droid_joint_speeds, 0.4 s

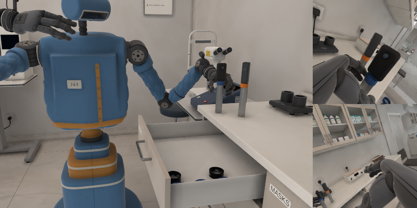R joints 79 27 -30 100 -88 65 -130, 528 -25 490, -28 84 -46, 87 43 25, 96, tips 17 -13 122, 29 106 123, 6 107 125, -18 107 121. L joints -5 26 69 126 65 -76 54, 380 569 258, 78 -44 -44, -49 -87 0, 45, tips 17 -16 123, 26 -78 125, 6 -78 124, -15 -78 121. Torso joints 278. Camera 1390 88 498, -94 19 -28, 20 98 0

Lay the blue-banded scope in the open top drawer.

[0.00, 0.00, 0.00, 0.00, 0.00, 0.00, 0.00, 0.00, 0.000, 0.000, 0.000, 0.000, 0.000, 0.000, 0.000, 0.000, 0.000, 0.000, 0.000, 0.000, 0.00, 0.00, 0.00, 0.00, 0.00, 0.00, 0.00, 0.64, -0.001, -0.012, 0.000, -0.002, 0.015, 0.000, 0.000, 0.015, 0.000, 0.001, 0.017, 0.000, 0.000]
